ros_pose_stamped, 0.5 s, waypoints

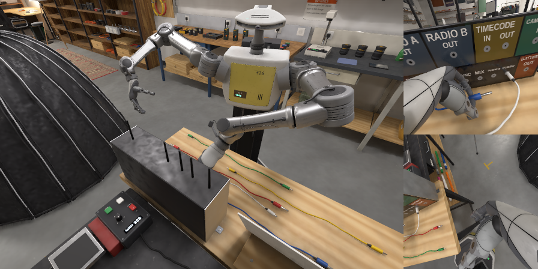R 304 -531 1021, 4 88 -47, 48 -42 -77, 104, tips 9 -10 133, 25 112 135, 7 113 135, -11 113 131. L 568 -123 920, -6 -44 -90, -99 15 -1, 0, tips 18 -38 122, 20 -62 123, 7 -47 69, -11 -45 61. Base. Camera 1075 111 1576, -71 -29 -64, -36 93 -3
right_pose: {position: {x: 0.3036, y: -0.5308, z: 1.0209}, orientation: {x: -0.832, y: -0.204, z: -0.143, w: 0.496}}
right_gripper: {position: 0.1037}
right_thumb: {thumb_x: 0.0087, thumb_y: -0.0101, thumb_z: 0.1330}
right_index: {index_x: 0.0249, index_y: 0.1124, index_z: 0.1349}
right_middle: {middle_x: 0.0065, middle_y: 0.1128, middle_z: 0.1353}
right_ring: {ring_x: -0.0114, ring_y: 0.1132, ring_z: 0.1313}
left_pose: {position: {x: 0.5676, y: -0.1233, z: 0.9197}, orientation: {x: 0.635, y: -0.739, z: 0.150, w: 0.171}}
left_gripper: {position: 0.0003}
left_thumb: {thumb_x: 0.0177, thumb_y: -0.0381, thumb_z: 0.1217}
left_index: {index_x: 0.0201, index_y: -0.0622, index_z: 0.1234}
left_middle: {middle_x: 0.0067, middle_y: -0.0470, middle_z: 0.0694}
left_ring: {ring_x: -0.0110, ring_y: -0.0450, ring_z: 0.0612}
base: {forward: 0.0000, left: 0.0000, turn_left: 0.000}

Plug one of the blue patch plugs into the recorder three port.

right_thumb: {thumb_x: 0.0088, thumb_y: -0.0099, thumb_z: 0.1331}
right_index: {index_x: 0.0249, index_y: 0.1122, index_z: 0.1349}
right_middle: {middle_x: 0.0065, middle_y: 0.1127, middle_z: 0.1354}
right_ring: {ring_x: -0.0114, ring_y: 0.1131, ring_z: 0.1314}
left_pose: {position: {x: 0.5523, y: -0.1048, z: 0.9302}, orientation: {x: 0.763, y: -0.601, z: 0.165, w: 0.172}}
left_thumb: {thumb_x: 0.0197, thumb_y: -0.0532, thumb_z: 0.1157}
left_index: {index_x: 0.0222, index_y: -0.0472, index_z: 0.1153}
left_middle: {middle_x: 0.0067, middle_y: -0.0477, middle_z: 0.0686}
left_ring: {ring_x: -0.0110, ring_y: -0.0455, ring_z: 0.0604}
base: {forward: -0.0001, left: 0.0000, turn_left: 0.000}
